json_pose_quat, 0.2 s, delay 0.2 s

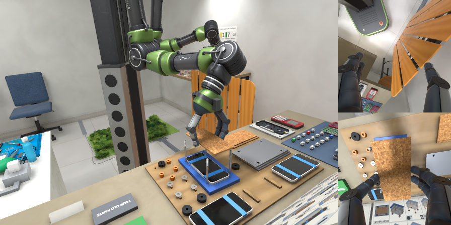R 356 -444 130, 0 0 -100, 78 62 0, 66, tips 0 -42 146, 12 42 147, -12 42 146. L 371 260 210, 1 0 -100, 38 92 0, 126, tips 0 75 145, 12 -74 147, -12 -74 147. Base. Camera 377 -976 429, -23 90 -37, 97 22 -7
{"right": {"position": [0.356, -0.444, 0.130], "rotation": [0.002, 0.434, 0.901, 0.001], "gripper": 0.066, "thumb": [0.000, -0.042, 0.146], "index": [0.012, 0.042, 0.147], "middle": [-0.012, 0.042, 0.146]}, "left": {"position": [0.371, 0.260, 0.210], "rotation": [0.003, 0.195, 0.981, 0.001], "gripper": 0.126, "thumb": [0.000, 0.075, 0.145], "index": [0.012, -0.074, 0.147], "middle": [-0.012, -0.074, 0.147]}, "base": [0.000, 0.000, 0.000]}

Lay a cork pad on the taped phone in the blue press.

{"right": {"position": [0.351, -0.448, 0.076], "rotation": [0.001, 0.436, 0.900, 0.000], "gripper": 0.051, "thumb": [0.000, -0.036, 0.145], "index": [0.012, 0.037, 0.146], "middle": [-0.012, 0.038, 0.146]}, "left": {"position": [0.372, 0.260, 0.210]}}
